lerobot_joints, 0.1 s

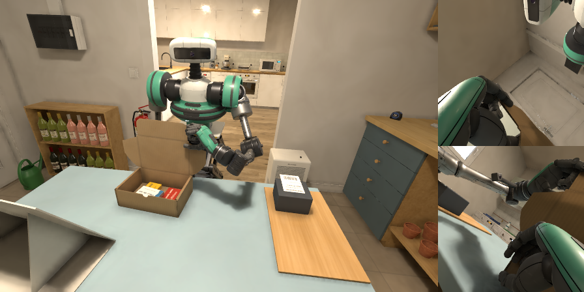R joints -4 12 -30 119 57 -25 -52, 414 89 841, 47 60 -65, 40 51 76, 21, tips 15 29 125, 21 65 125, 4 65 125, -13 65 122, -27 67 109. L joints 38 24 -12 85 140 -89 -83, 461 91 1046, -12 -96 -26, 27 22 -94, 30, tips 15 -16 124, 15 -78 125, 6 -44 74, -10 -40 66, -22 -39 60. Torso joints 220. Base. Camera 1113 345 1341, -89 -17 -43, -21 98 4
{"right_j1.pos": -3.7, "right_j2.pos": 11.7, "right_j3.pos": -30.0, "right_j4.pos": 118.6, "right_j5.pos": 56.8, "right_j6.pos": -24.9, "right_j7.pos": -51.5, "right_grip.pos": 22, "right_thumb_x.pos": 15.0, "right_thumb_y.pos": 29.0, "right_thumb_z.pos": 124.5, "right_index_x.pos": 21.0, "right_index_y.pos": 64.8, "right_index_z.pos": 125.1, "right_middle_x.pos": 3.7, "right_middle_y.pos": 65.0, "right_middle_z.pos": 125.2, "right_ring_x.pos": -12.6, "right_ring_y.pos": 65.1, "right_ring_z.pos": 121.8, "right_little_x.pos": -27.2, "right_little_y.pos": 67.1, "right_little_z.pos": 109.2, "left_j1.pos": 38.1, "left_j2.pos": 24.0, "left_j3.pos": -11.8, "left_j4.pos": 85.1, "left_j5.pos": 140.3, "left_j6.pos": -89.1, "left_j7.pos": -83.3, "left_grip.pos": 31, "left_thumb_x.pos": 14.8, "left_thumb_y.pos": -16.0, "left_thumb_z.pos": 124.3, "left_index_x.pos": 15.3, "left_index_y.pos": -77.7, "left_index_z.pos": 125.3, "left_middle_x.pos": 6.1, "left_middle_y.pos": -43.5, "left_middle_z.pos": 74.3, "left_ring_x.pos": -10.0, "left_ring_y.pos": -40.5, "left_ring_z.pos": 66.3, "left_little_x.pos": -21.7, "left_little_y.pos": -39.4, "left_little_z.pos": 59.6, "t1.pos": 220.2, "forward.pos": 0.0, "left.pos": 0.0, "turn_left.pos": 0.0}

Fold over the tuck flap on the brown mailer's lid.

{"right_j1.pos": -3.7, "right_j2.pos": 11.7, "right_j3.pos": -30.0, "right_j4.pos": 118.6, "right_j5.pos": 56.8, "right_j6.pos": -24.8, "right_j7.pos": -51.5, "right_grip.pos": 22, "right_thumb_x.pos": 15.0, "right_thumb_y.pos": 28.5, "right_thumb_z.pos": 124.0, "right_index_x.pos": 21.0, "right_index_y.pos": 65.0, "right_index_z.pos": 125.1, "right_middle_x.pos": 3.7, "right_middle_y.pos": 65.1, "right_middle_z.pos": 125.3, "right_ring_x.pos": -12.6, "right_ring_y.pos": 65.1, "right_ring_z.pos": 121.8, "right_little_x.pos": -27.0, "right_little_y.pos": 67.0, "right_little_z.pos": 109.2, "left_j1.pos": 37.2, "left_j2.pos": 25.0, "left_j3.pos": -12.4, "left_j4.pos": 85.9, "left_j5.pos": 140.9, "left_j6.pos": -85.3, "left_j7.pos": -75.9, "left_grip.pos": 31, "left_thumb_x.pos": 15.0, "left_thumb_y.pos": -16.3, "left_thumb_z.pos": 124.3, "left_index_x.pos": 15.3, "left_index_y.pos": -77.2, "left_index_z.pos": 125.3, "left_middle_x.pos": 6.1, "left_middle_y.pos": -44.3, "left_middle_z.pos": 74.5, "left_ring_x.pos": -9.4, "left_ring_y.pos": -40.6, "left_ring_z.pos": 66.4, "left_little_x.pos": -21.1, "left_little_y.pos": -39.4, "left_little_z.pos": 58.9, "t1.pos": 220.2, "forward.pos": 0.0, "left.pos": 0.0, "turn_left.pos": 0.0}
